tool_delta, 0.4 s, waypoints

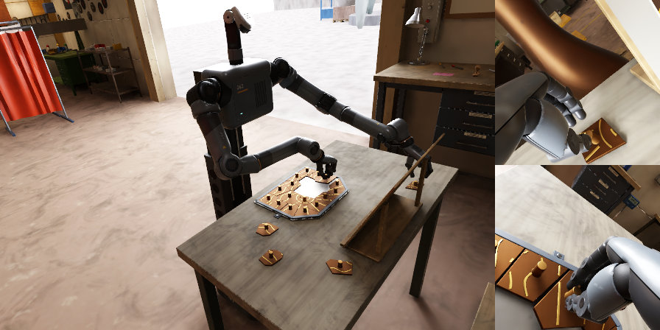R 287 757 1248, 6 100 4, 84 -7 53, 4, tips 16 34 123, 24 56 126, 6 52 123, -13 42 57. L 657 745 1158, 5 100 -6, -69 8 72, 20, tips 17 -29 123, 25 -65 125, 6 -65 125, -13 -40 66. Base. Camera 802, -5 47 88, 99 10 0

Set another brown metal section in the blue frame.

R500500500500501501496t504517494i499486495m500497499r500501500 L500501505500500500499t500500500i500501500m500500500r500500500 B500500500
